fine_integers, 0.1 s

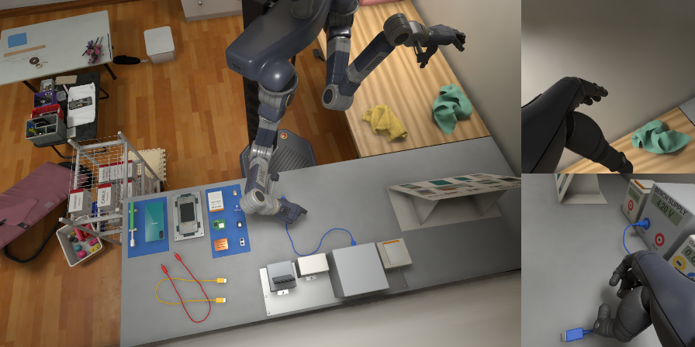R 304 -414 80, -6 44 -89, 99 13 0, 16, tips 17 25 107, 17 69 108, 6 43 74, -10 40 66, -21 39 59. L 473 198 426, 36 35 -87, -61 -61 -50, 96, tips 15 12 123, 21 -106 124, 4 -106 125, -13 -107 122, -28 -104 102. Base. Camera 412 -768 1157, -24 33 -91, 82 57 -1
30383,-41371,8022,-18158,-20785,-4318,1643,1712,2478,10654,1692,6933,10783,576,4309,7406,-972,4028,6609,-2099,3922,5930,47252,19765,42618,-24451,10142,-2777,9600,1504,1197,12309,2111,-10566,12423,397,-10620,12530,-1256,-10691,12154,-2815,-10438,10222,0,0,0

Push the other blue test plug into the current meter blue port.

29209,-41593,7584,-16307,-22014,-3883,1667,1771,2420,10652,1687,6914,10784,573,4312,7420,-986,4031,6558,-2071,3924,5930,47208,19766,42634,-24449,10138,-2780,9600,1501,1195,12310,2112,-10562,12425,397,-10616,12531,-1257,-10692,12153,-2816,-10435,10223,7,-10,1
